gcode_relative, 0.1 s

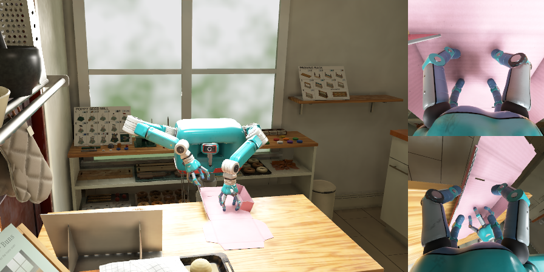R 412 -112 101, 9 47 -88, 37 80 47, 72, tips 0 -42 123, 43 0 123, 0 44 123, -43 0 123. L 560 13 15, 0 0 -100, 70 -72 0, 73, tips 0 43 123, 44 0 123, 0 -43 123, -43 0 123. Base. Camera 2333 -435 891, -95 17 -27, 17 99 2

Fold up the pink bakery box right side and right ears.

T1 G91 G1 X-6.5 Y-12.4 Z-5.3 A-4.4 B2.6 C-5.5 S73.6
T2 G91 G1 X0.0 Y0.0 Z0.0 A0.0 B0.0 C0.0 S74.1
